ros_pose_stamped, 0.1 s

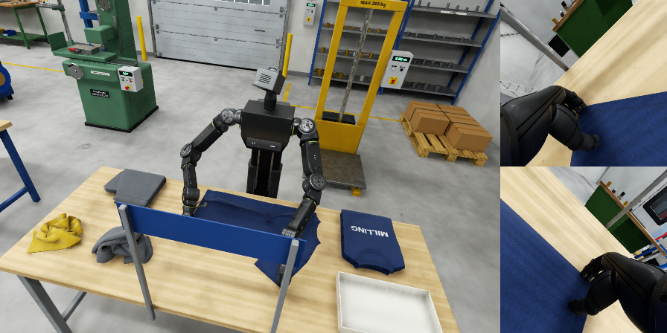R 547 -284 13, -1 0 -100, 100 1 -1, 43, tips 13 11 105, 18 67 105, 3 67 105, -11 68 103, -23 70 92. L 682 208 15, -1 0 -100, -100 0 1, 48, tips 13 -9 104, 18 -70 105, 3 -70 105, -10 -70 102, -23 -72 92. Base. Camera 1448 153 1155, -80 -13 -58, -21 97 7
right_pose: {position: {x: 0.5470, y: -0.2837, z: 0.0133}, orientation: {x: -0.704, y: -0.710, z: 0.004, w: 0.002}}
right_gripper: {position: 0.0434}
right_thumb: {thumb_x: 0.0126, thumb_y: 0.0112, thumb_z: 0.1048}
right_index: {index_x: 0.0176, index_y: 0.0671, index_z: 0.1055}
right_middle: {middle_x: 0.0031, middle_y: 0.0674, middle_z: 0.1052}
right_ring: {ring_x: -0.0106, ring_y: 0.0683, ring_z: 0.1025}
right_little: {little_x: -0.0235, little_y: 0.0703, little_z: 0.0918}
left_pose: {position: {x: 0.6815, y: 0.2079, z: 0.0148}, orientation: {x: 0.709, y: -0.706, z: -0.004, w: 0.004}}
left_gripper: {position: 0.0479}
left_thumb: {thumb_x: 0.0129, thumb_y: -0.0094, thumb_z: 0.1040}
left_index: {index_x: 0.0177, index_y: -0.0698, index_z: 0.1053}
left_middle: {middle_x: 0.0030, middle_y: -0.0701, middle_z: 0.1054}
left_ring: {ring_x: -0.0103, ring_y: -0.0704, ring_z: 0.1023}
left_little: {little_x: -0.0228, little_y: -0.0717, little_z: 0.0917}
base: {forward: 0.0000, left: 0.0000, turn_left: 0.000}

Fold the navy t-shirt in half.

right_pose: {position: {x: 0.5466, y: -0.2844, z: 0.0095}, orientation: {x: -0.704, y: -0.710, z: 0.006, w: 0.003}}
right_gripper: {position: 0.0436}
right_thumb: {thumb_x: 0.0128, thumb_y: 0.0108, thumb_z: 0.1049}
right_index: {index_x: 0.0177, index_y: 0.0674, index_z: 0.1055}
right_middle: {middle_x: 0.0031, middle_y: 0.0676, middle_z: 0.1056}
right_ring: {ring_x: -0.0106, ring_y: 0.0667, ring_z: 0.1025}
right_little: {little_x: -0.0234, little_y: 0.0682, little_z: 0.0918}
left_pose: {position: {x: 0.6820, y: 0.2075, z: 0.0100}, orientation: {x: 0.709, y: -0.706, z: -0.004, w: 0.004}}
left_gripper: {position: 0.0481}
left_thumb: {thumb_x: 0.0130, thumb_y: -0.0091, thumb_z: 0.1041}
left_index: {index_x: 0.0177, index_y: -0.0697, index_z: 0.1050}
left_ring: {ring_x: -0.0103, ring_y: -0.0684, ring_z: 0.1023}
left_little: {little_x: -0.0229, little_y: -0.0697, little_z: 0.0917}
